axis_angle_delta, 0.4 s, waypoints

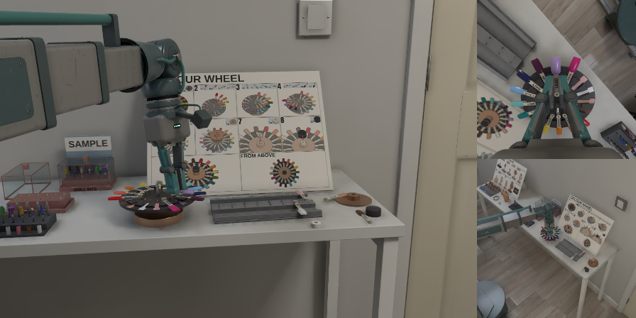R 615 -277 78, -9 -10 -99, -74 67 0, 6. Base. Camera -156 -327 323, 96 -9 -25, -9 -100 -1

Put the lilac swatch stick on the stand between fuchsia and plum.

position: 0.0 0.1 -0.6; rotation: -0.36 -0.03 0.93 0.3; gripper: 0.4
base: 0.0 0.0 0.0
